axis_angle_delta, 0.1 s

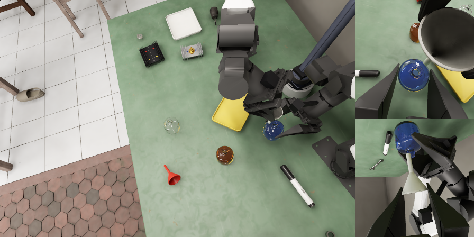R 214 114 208, -47 64 -61, -82 -58 2, 42. L 202 127 118, 70 -8 -71, -13 -99 -1, 54. Camera 471 314 789, -5 -47 -88, -89 42 -17

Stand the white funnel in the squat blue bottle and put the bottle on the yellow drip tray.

right position: -0.7 0.0 0.3; rotation: 0.00 -0.03 1.00 1.2; gripper: 4.1
left position: 0.0 0.0 0.0; rotation: -0.96 0.06 0.27 0.1; gripper: 4.9
